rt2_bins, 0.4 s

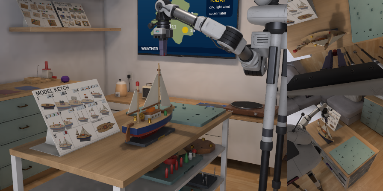R 597 337 407, 1 -2 -100, 2 -100 2, 15. Base. Camera -260 1790 521, 55 -82 -19, -83 -56 0

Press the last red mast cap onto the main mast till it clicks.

0 127 152 117 128 128 128 255 128 128 128
